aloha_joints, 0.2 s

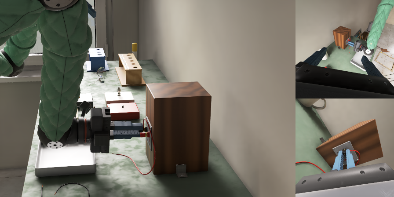R joints 126 15 -143 134 13 -95 -113, 707 -52 90, 100 -1 -5, 4 -23 97, 11. L joints 56 64 -15 135 -81 69 -2, 565 237 336, 50 -74 -46, -86 -46 -21, 110. Torso joints 461. Base. Camera 549 -1153 537, 16 94 -31, 99 -16 0
[0.975, 1.115, -0.261, 2.363, -1.410, 1.200, -0.033, 1.00, 2.202, 0.261, -2.493, 2.341, 0.228, -1.661, -1.976, 0.10, 0.461, 0.000, 0.000, 0.000]

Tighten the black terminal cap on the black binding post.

[0.977, 1.114, -0.262, 2.363, -1.410, 1.201, -0.032, 1.00, 2.078, 0.402, -2.351, 2.346, 0.145, -1.685, -1.659, 0.00, 0.460, 0.000, 0.000, 0.001]
